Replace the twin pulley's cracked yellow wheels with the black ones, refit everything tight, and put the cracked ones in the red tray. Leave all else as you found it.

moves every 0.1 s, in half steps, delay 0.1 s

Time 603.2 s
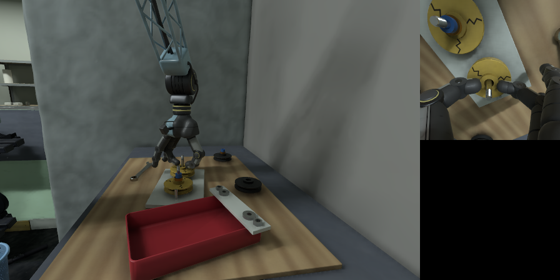C512 R480558414500600500414500551025t500473659i530598675m500522660r470607671e450407338

R500432500
R500424500
R500420500
R499426494501504502500
R499436483501506502500
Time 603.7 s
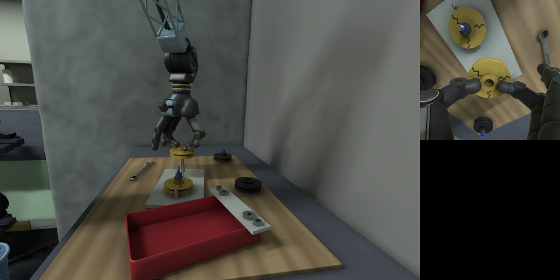C512 R480539414500600500415500552025t500473659i530594676m500522660r470607671e443397333

R501452460500512500500
R501472431500516500500
R499492408500520500500
R499506393499522503500e479476439
R499516393499524503500e480480443
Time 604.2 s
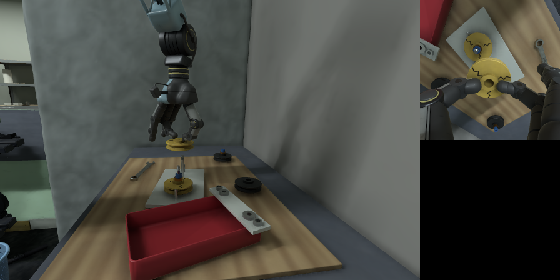C512 R480533396500600500423500564025t500473659i530594676m500522660r470607671e436388321

R500522390498524501500e482484447
R499526393500522500500
R499528393500522500500
R499532393498524501500
R500532394498524501500
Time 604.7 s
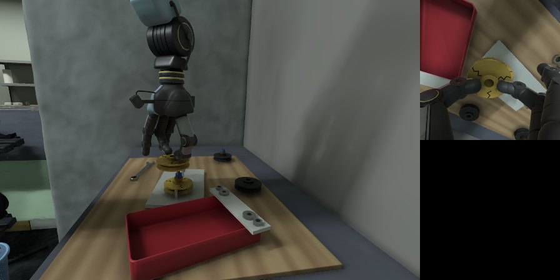C512 R479540369500600500437500578025t500473659i530594676m500522660r470607671e431385309

R498534395500522500500
R498534395500522500500
R500534399500522500500
R500532410498520501500
R500528423497516499500
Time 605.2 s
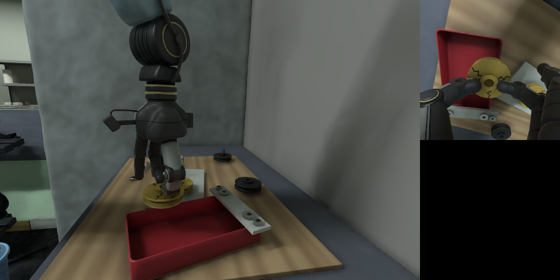C512 R478549344499600500453499588025t500473659i530594676m500522660r470607671e430385299

R499520445497512499500
R500512467500508500500
R500504487500504500500
hold
hold
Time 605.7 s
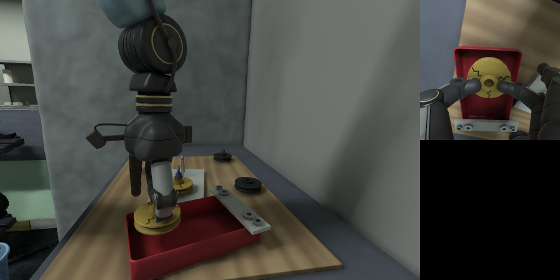C512 R478552336500600500459500591025t500473659i530594676m500522660r470607671e430386296

hold
R501510497
R503522497
R503538497
R502546499e530530504
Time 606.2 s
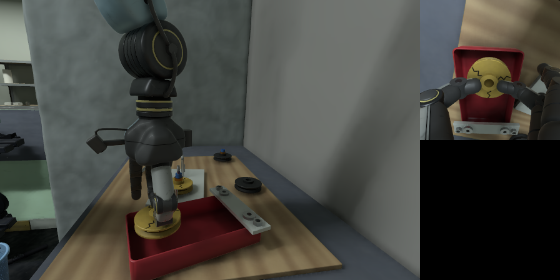C512 R479556335500600500459500591025t500473659i530594676m500522660r470607671e432388297

R500542500e528528504
R498532501t500509495m500488495e521520508
R500516500t500503499m500496499
Rt500499500m500501500
hold
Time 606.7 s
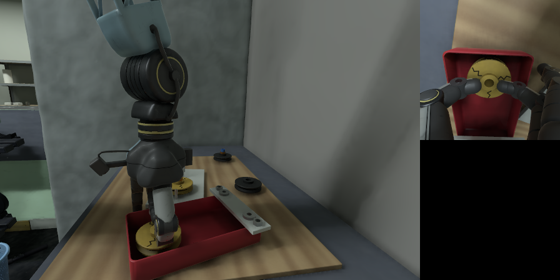C512 R479563336500600500459500591025t500473659i530594676m500522661r470607671e437393298

Rt500498500
Rt500498500i500506498m500503500r500503498
Rt500498500i500518491m500504500r500510493
Ri500518490r500513490
Ri500516490r500512490
Rt500500499i500514489r500508493
